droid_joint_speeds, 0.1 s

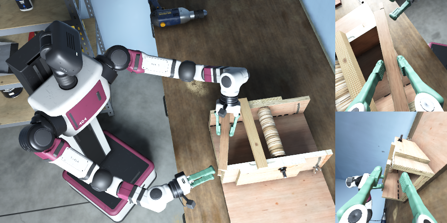R joints 42 -4 54 -93 46 6, 609 81 164, 49 87 0, 0 0 -100, 46. L joints 53 43 63 -112 102 126, 566 252 184, 27 -48 -83, -88 -48 -1, 31. Torso joints 660. Camera 813 -344 1407, -34 38 -86, 80 60 -5

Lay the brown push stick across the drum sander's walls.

[-0.10, 0.05, 0.20, -0.09, 0.05, 0.15, 0.54, -0.10, 0.01, 0.23, -0.12, -0.18, 0.51, 0.79, 0.000]
